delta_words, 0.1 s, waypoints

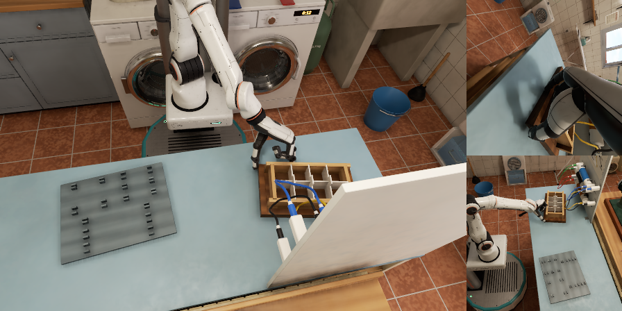R 191 903 563, 4 87 -50, 99 4 15, 77, tips 21 -2 176, 23 132 178, 9 62 105, -14 57 93, -30 56 84. Camera 1733, 4 84 55, 100 -5 0

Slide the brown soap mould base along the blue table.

R right 15 near 4 cw 2 close 3t500503500i498500500m500500500r500500500l500500499
